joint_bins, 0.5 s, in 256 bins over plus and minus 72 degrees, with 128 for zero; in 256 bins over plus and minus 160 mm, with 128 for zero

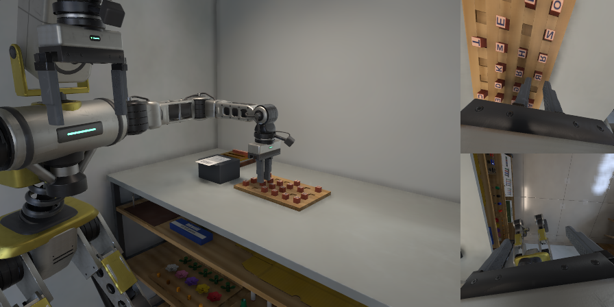R joints 151 36 -108 104 -39 99 -116, 313 -135 336, 0 0 -100, 0 -100 0, 110. L joints 94 84 -94 101 -90 90 -1, 384 451 59, 0 1 -100, -31 -95 -1, 25. Torso joints 293. Base. Camera 724 -478 396, -43 87 -25, 89 45 0

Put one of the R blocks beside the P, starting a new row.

128 128 128 128 128 128 128 255 127 127 127 128 128 126 128 57 128 128 128 128
